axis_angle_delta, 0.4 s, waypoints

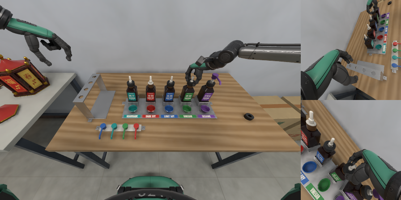R 576 -226 184, 0 1 -100, 94 34 0, 32, tips 15 22 124, 25 69 125, 6 70 125, -11 43 56, -22 42 51. L 519 369 334, 0 0 -100, -68 73 0, 52, tips 15 -13 124, 23 -80 125, 6 -80 125, -10 -40 66, -22 -39 60. Base. Head 0 41. Camera 126 1 519, 68 0 -73, 0 -100 0

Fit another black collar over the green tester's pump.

right position: 0.0 -0.3 -0.4; rotation: 0.00 0.01 -1.00 44.2; gripper: 1.7; thumb: 0.4 3.8 -1.5; index: -0.3 -2.0 -0.7; middle: 0.0 -1.9 -0.8; ring: 0.0 0.0 0.0; little: 0.0 0.0 0.0
left position: 0.1 -0.1 0.0; rotation: 0.14 0.96 0.24 0.1; gripper: 5.2; thumb: 0.0 0.0 0.0; index: 0.0 0.0 0.0; middle: 0.0 0.0 0.0; ring: 0.0 -0.1 0.0; little: 0.0 0.0 0.0
base: 0.0 0.0 0.0
